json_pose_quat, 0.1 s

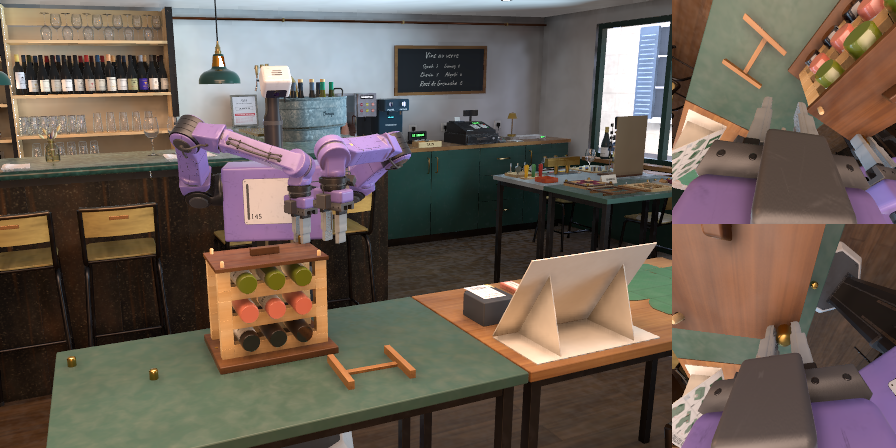R 373 86 1079, 1 1 -100, -78 -62 -1, 21. L 578 170 1132, 0 0 -100, -70 -71 0, 34. Base. Camera 2091 111 1507, -97 4 -22, 5 100 -2
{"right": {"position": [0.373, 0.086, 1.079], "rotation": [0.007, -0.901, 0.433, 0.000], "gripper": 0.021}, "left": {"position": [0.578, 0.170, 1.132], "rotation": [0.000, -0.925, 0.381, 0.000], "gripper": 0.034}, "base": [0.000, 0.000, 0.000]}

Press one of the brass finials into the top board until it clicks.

{"right": {"position": [0.373, 0.087, 1.071], "rotation": [0.002, -0.901, 0.433, 0.002], "gripper": 0.000}, "left": {"position": [0.579, 0.170, 1.131], "rotation": [-0.001, -0.925, 0.381, 0.001]}}
